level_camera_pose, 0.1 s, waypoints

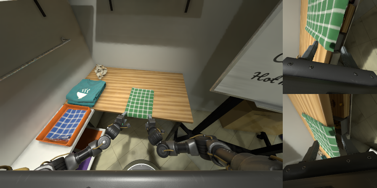R 62 745 364, -13 51 85, -7 85 -52, 65. L -138 744 390, 25 53 81, -7 85 -53, 65. Base. Head 0 49. Camera 768, 0 75 66, 100 0 0
R516686341487551585493585448065 L466686347525553581493585447065 B500500500 E500500

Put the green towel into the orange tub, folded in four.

R516690344487552584494585447065 L466690350524553581492584447066 E497502
